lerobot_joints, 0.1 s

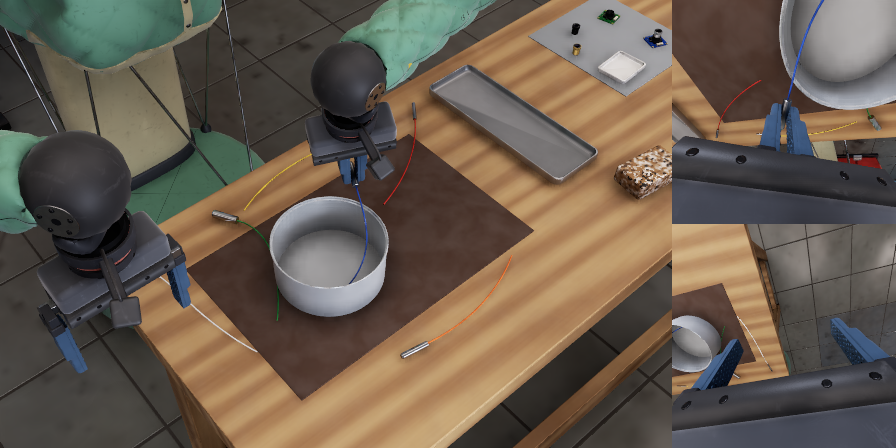R joints 104 57 -92 97 98 -98 40, 797 -389 229, 0 0 -100, 0 -100 0, 110. L joints 92 27 -91 106 98 -100 52, 680 3 97, -15 16 -98, -46 -89 -7, 9. Torso joints 465. Camera 1296 -510 922, -51 40 -76, 63 77 -2
{"right_j1.pos": 103.6, "right_j2.pos": 57.2, "right_j3.pos": -92.1, "right_j4.pos": 96.9, "right_j5.pos": 98.1, "right_j6.pos": -98.0, "right_j7.pos": 40.2, "right_grip.pos": 100, "left_j1.pos": 91.9, "left_j2.pos": 27.0, "left_j3.pos": -90.7, "left_j4.pos": 105.8, "left_j5.pos": 98.1, "left_j6.pos": -100.0, "left_j7.pos": 52.4, "left_grip.pos": 8, "t1.pos": 465.4}

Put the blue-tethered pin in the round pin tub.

{"right_j1.pos": 104.0, "right_j2.pos": 56.9, "right_j3.pos": -91.9, "right_j4.pos": 96.5, "right_j5.pos": 98.4, "right_j6.pos": -98.6, "right_j7.pos": 40.1, "right_grip.pos": 100, "left_j1.pos": 93.2, "left_j2.pos": 23.5, "left_j3.pos": -91.8, "left_j4.pos": 101.4, "left_j5.pos": 100.3, "left_j6.pos": -99.5, "left_j7.pos": 66.8, "left_grip.pos": 0, "t1.pos": 457.7}
